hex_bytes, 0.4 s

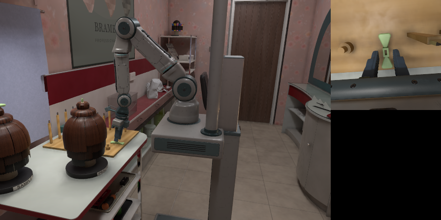R -249 510 1236, -20 98 5, 25 0 97, 26. Base. Camera 1355, 0 27 96, 100 -2 0

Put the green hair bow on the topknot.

7E880488F800800800C37800800800
